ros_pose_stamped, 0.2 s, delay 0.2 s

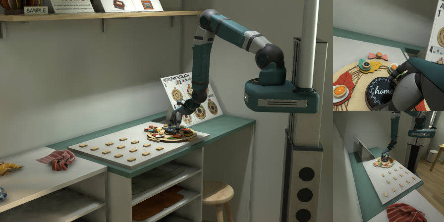R 489 -268 53, 33 18 -93, 47 -88 0, 44, tips 15 7 125, 15 88 126, 6 43 68. Base. Camera 251 1897 676, 12 -96 -24, -99 -12 0
pose: {position: {x: 0.4887, y: -0.2684, z: 0.0526}, orientation: {x: -0.953, y: -0.238, z: -0.183, w: 0.047}}
gripper: {position: 0.0435}
thumb: {thumb_x: 0.0150, thumb_y: 0.0071, thumb_z: 0.1247}
index: {index_x: 0.0150, index_y: 0.0878, index_z: 0.1257}
middle: {middle_x: 0.0063, middle_y: 0.0434, middle_z: 0.0682}
base: {forward: 0.0000, left: 0.0000, turn_left: 0.000}

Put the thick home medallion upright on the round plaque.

pose: {position: {x: 0.4891, y: -0.2699, z: 0.0496}, orientation: {x: -0.953, y: -0.237, z: -0.183, w: 0.046}}
gripper: {position: 0.0288}
thumb: {thumb_x: 0.0154, thumb_y: 0.0117, thumb_z: 0.1250}
index: {index_x: 0.0151, index_y: 0.0832, index_z: 0.1260}
middle: {middle_x: 0.0063, middle_y: 0.0434, middle_z: 0.0681}
